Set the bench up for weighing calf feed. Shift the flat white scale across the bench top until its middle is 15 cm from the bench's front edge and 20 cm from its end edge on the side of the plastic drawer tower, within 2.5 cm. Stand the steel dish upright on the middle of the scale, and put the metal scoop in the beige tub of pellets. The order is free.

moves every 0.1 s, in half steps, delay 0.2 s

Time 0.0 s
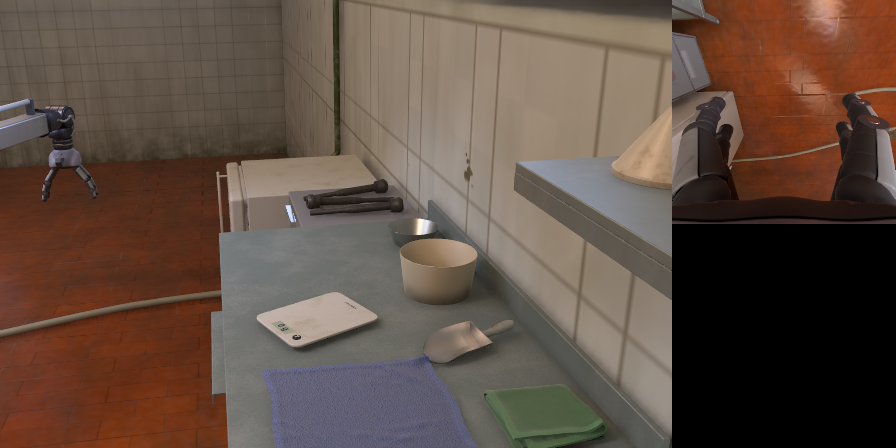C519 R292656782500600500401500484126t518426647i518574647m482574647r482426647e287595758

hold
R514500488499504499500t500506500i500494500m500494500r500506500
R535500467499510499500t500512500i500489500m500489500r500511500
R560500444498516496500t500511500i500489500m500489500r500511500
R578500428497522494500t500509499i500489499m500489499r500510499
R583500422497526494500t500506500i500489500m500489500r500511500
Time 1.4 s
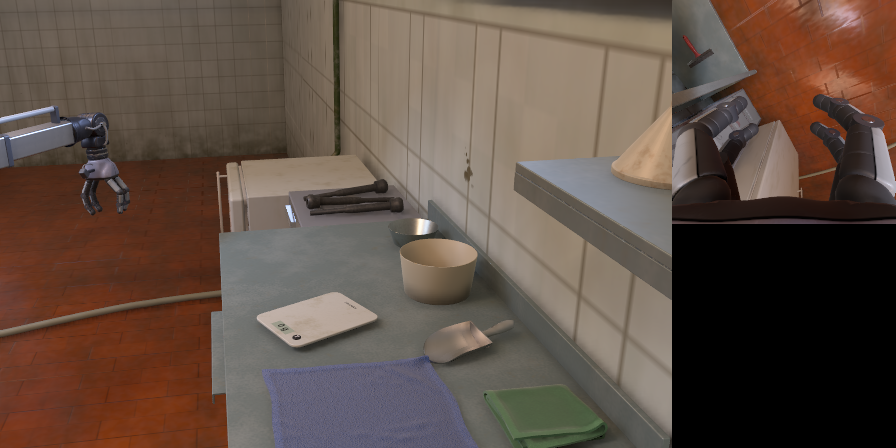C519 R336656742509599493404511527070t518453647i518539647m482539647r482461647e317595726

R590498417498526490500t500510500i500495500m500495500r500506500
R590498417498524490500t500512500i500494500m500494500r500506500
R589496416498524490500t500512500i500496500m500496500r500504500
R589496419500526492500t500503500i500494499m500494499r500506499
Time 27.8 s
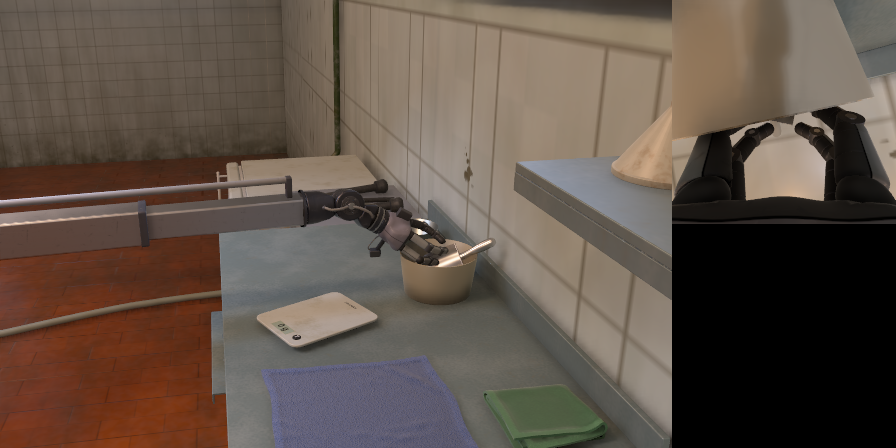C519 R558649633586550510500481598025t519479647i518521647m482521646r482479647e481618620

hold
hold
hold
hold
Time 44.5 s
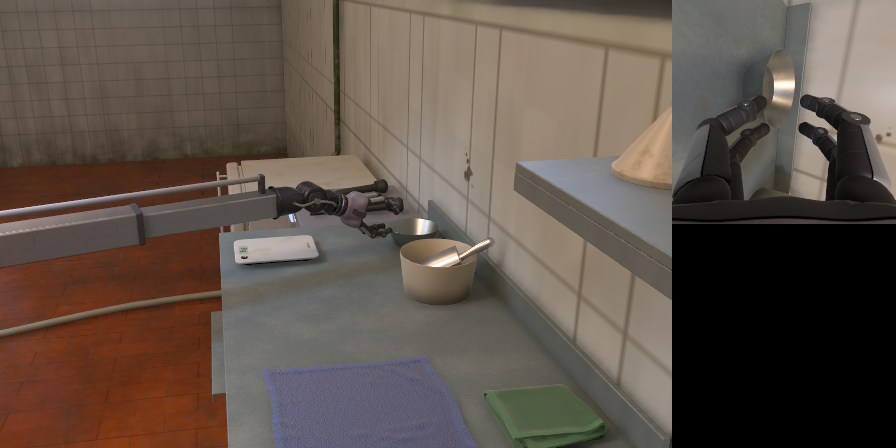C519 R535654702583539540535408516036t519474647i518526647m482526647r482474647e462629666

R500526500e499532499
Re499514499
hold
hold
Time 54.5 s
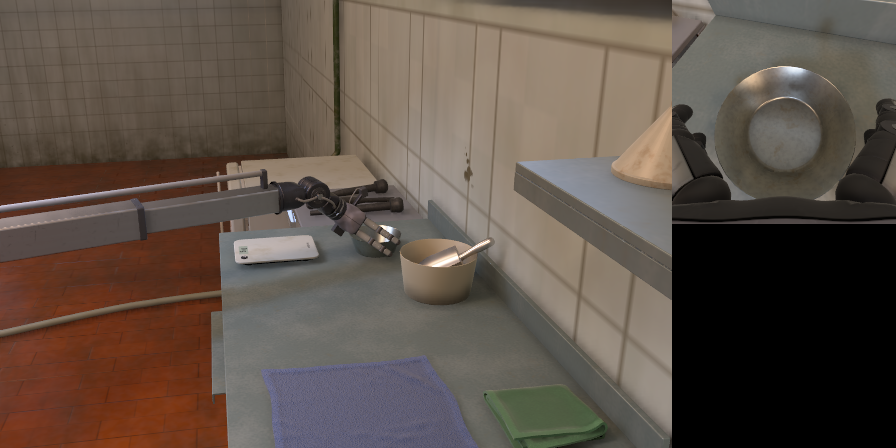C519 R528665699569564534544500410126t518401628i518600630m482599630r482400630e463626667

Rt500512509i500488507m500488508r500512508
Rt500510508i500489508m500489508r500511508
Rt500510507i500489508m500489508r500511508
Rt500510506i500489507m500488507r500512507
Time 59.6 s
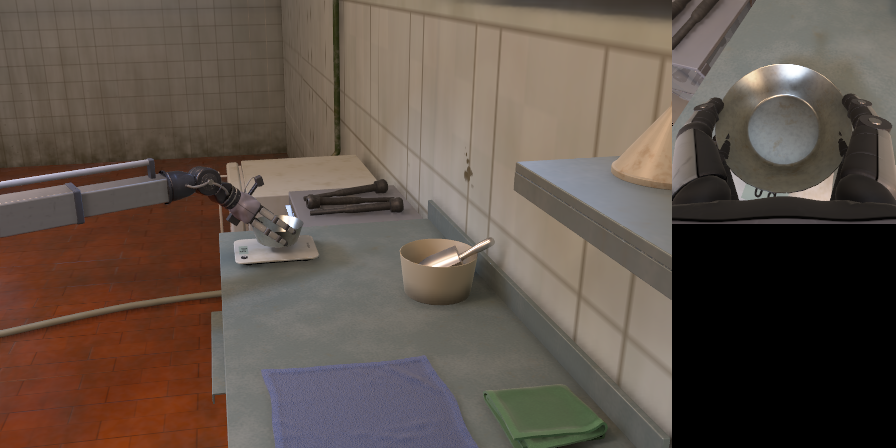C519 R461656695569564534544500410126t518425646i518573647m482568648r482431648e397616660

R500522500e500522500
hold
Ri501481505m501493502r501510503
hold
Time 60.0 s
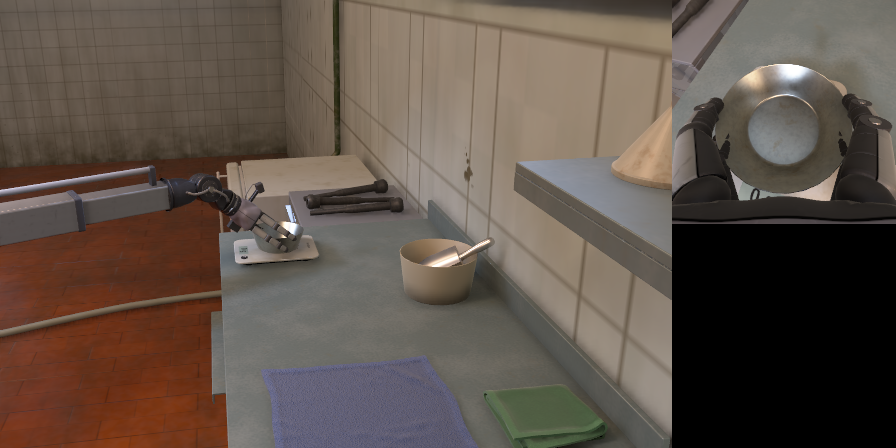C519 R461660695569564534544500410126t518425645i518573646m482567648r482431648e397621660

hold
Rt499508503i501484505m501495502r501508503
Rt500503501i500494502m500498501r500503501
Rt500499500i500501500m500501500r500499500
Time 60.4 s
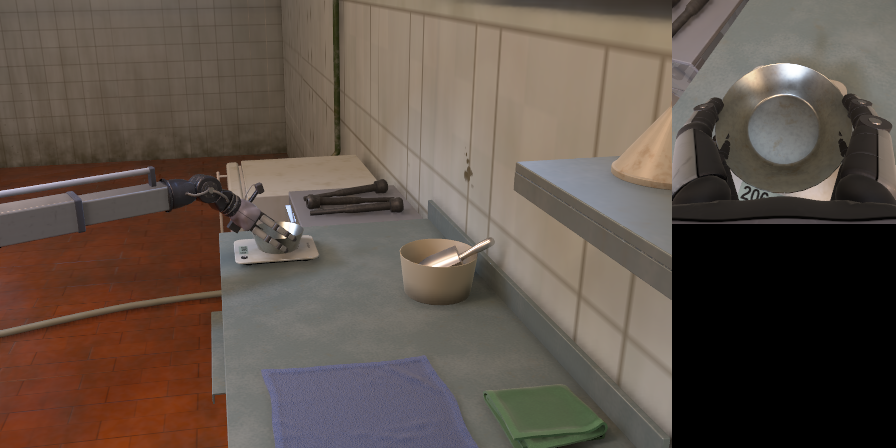C519 R461660695569564534544500410126t518425645i518573646m482567648r482431648e397621660

Rt500499500i500501500
Rt500498500i500501500m500501501r500499501
Rt500498499i500501499m500501500r500499500
Rt500496497i500504497m500505498r500496498
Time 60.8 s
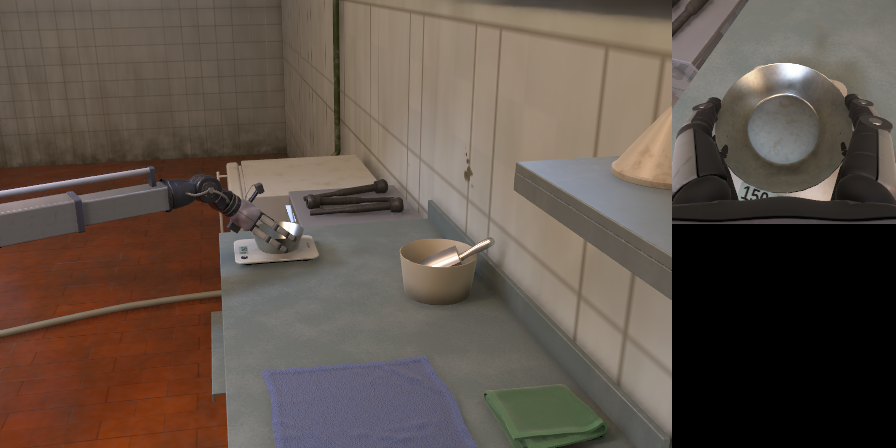C519 R461660695569564534544500410126t518423645i518575646m482569647r482429647e397621660

Rt500490494i500511493m500513493r500489494
Rt500488492i500516490m500520488r500481488
Rt500490493i500512492m500516490r500485490
Rt500495496
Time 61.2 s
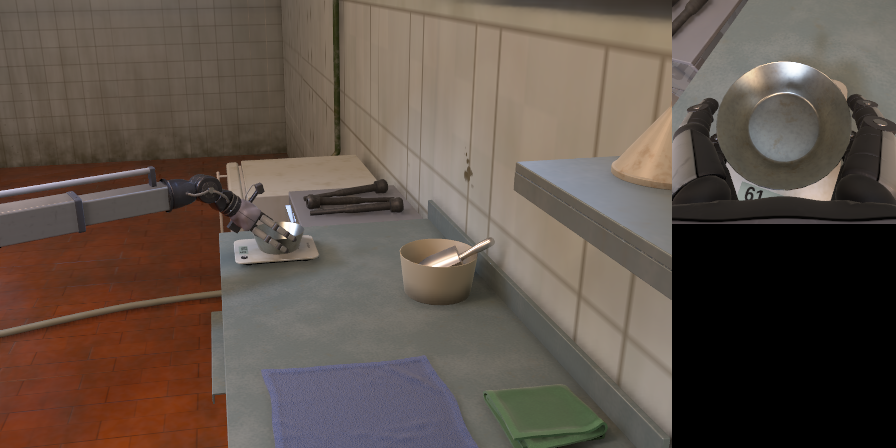C519 R461661695569564534544500410126t518418642i518579643m482575645r482424645e397621660

Rt500499499r500497498
Rm500501499
hold
hold
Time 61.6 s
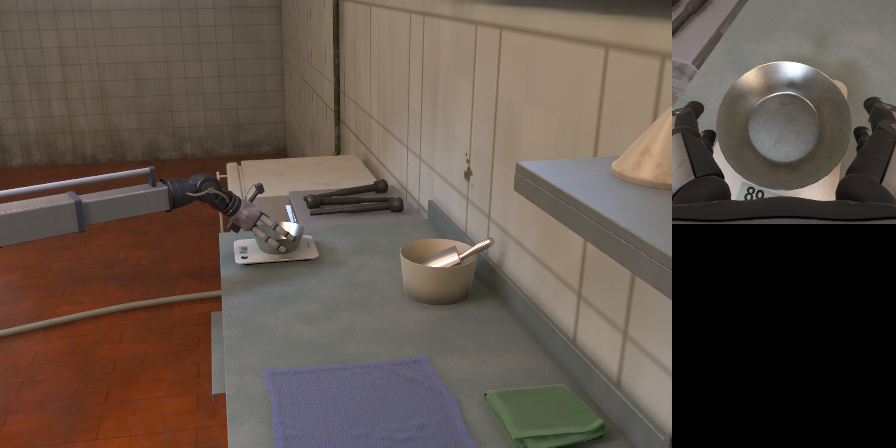C519 R461661695569564534544500410126t518408635i518591635m482591636r482409636e397621660

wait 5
R486486492504500493500
R470470486508500483500
R452456478510500477500
R444452473512500475500
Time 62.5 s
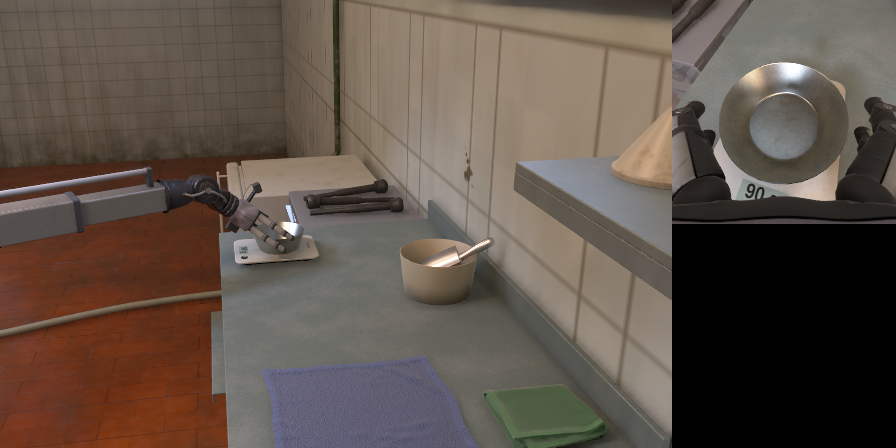C519 R459659694571561535544500410126t518409636i518591635m482591636r482409636e395621660

R435456467512500478500
R426462465509500481500
R425468463506500484500
R425470463507500487500
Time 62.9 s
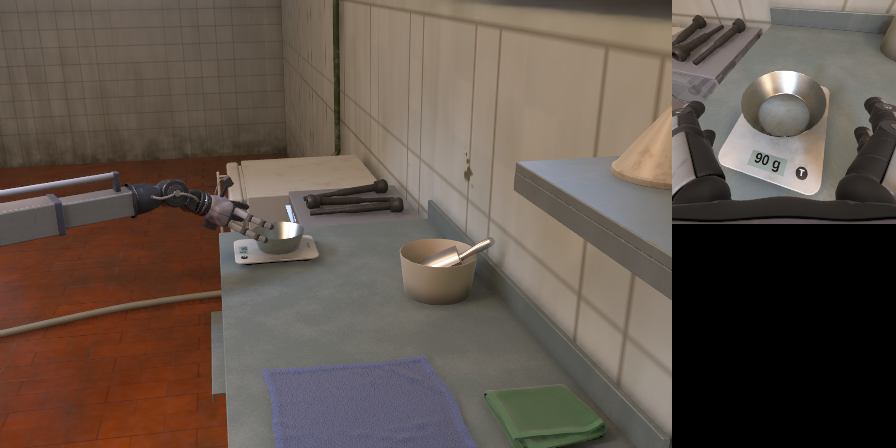C519 R446649688580545539544500410126t518409636i518591635m482591636r482409636e378621651

R425472463507500487500
R431474466507500487500
R444480473505500488500
R458484480504500493500
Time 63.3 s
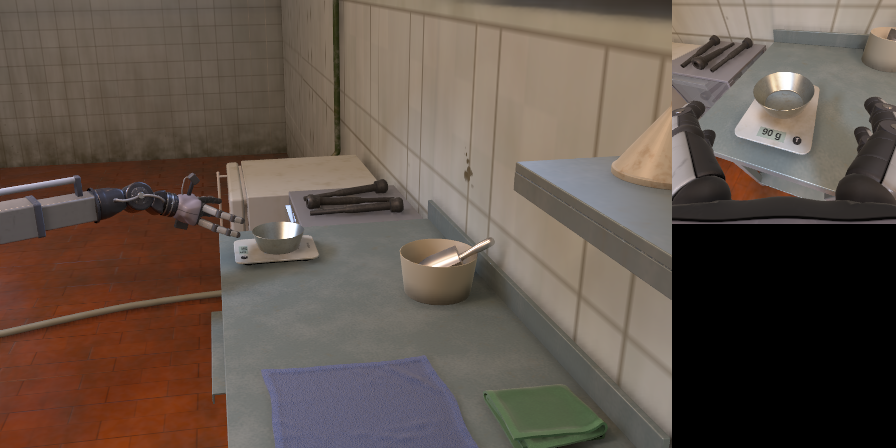C519 R430642680584535541544500410126t518409636i518591635m482591636r482409636e360621641

R477492490
hold
hold
hold
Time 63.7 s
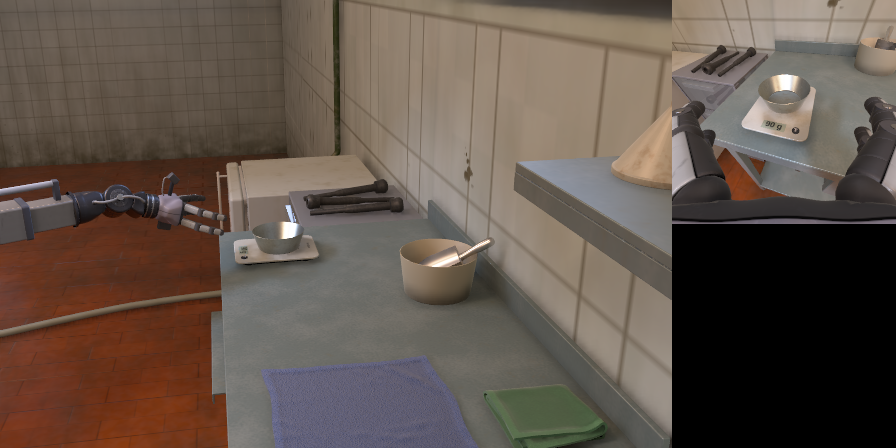C519 R422639676586530542544500410126t518409636i518591635m482591636r482409636e349621636

hold
hold
hold
hold
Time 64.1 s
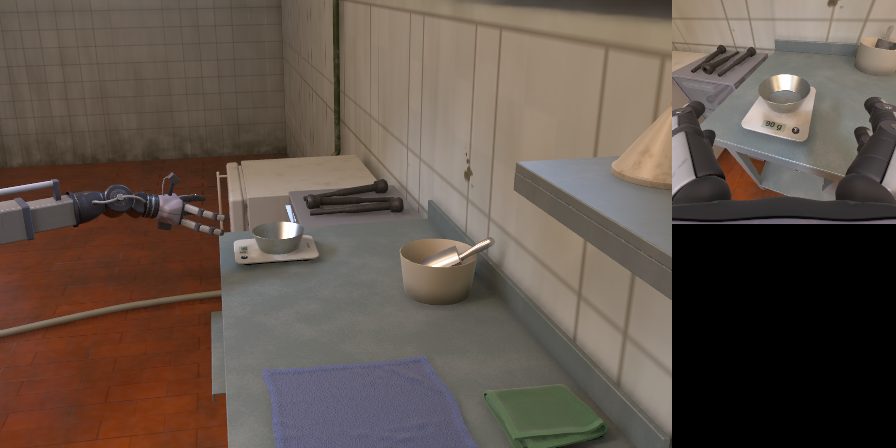C519 R422639676586530542544500410126t518409636i518591635m482591636r482409636e349621636

hold
hold
R500498500
hold
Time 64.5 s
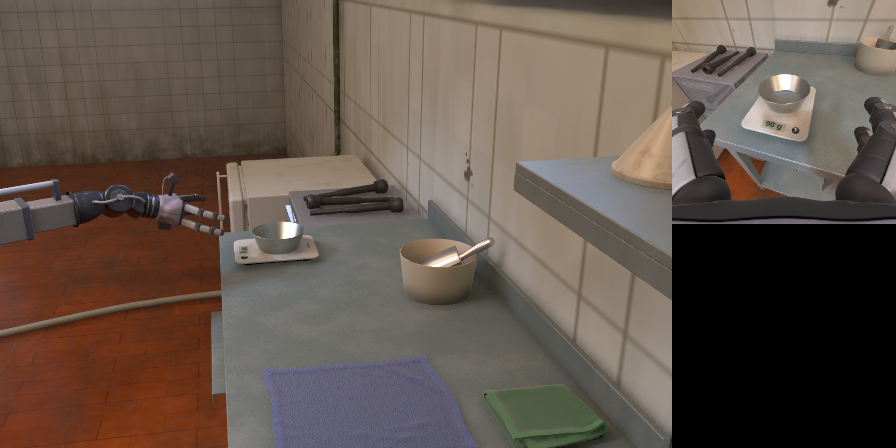C519 R422640676586530542544500410126t518409636i518591635m482591636r482409636e349621636

R500500500500500500500
done
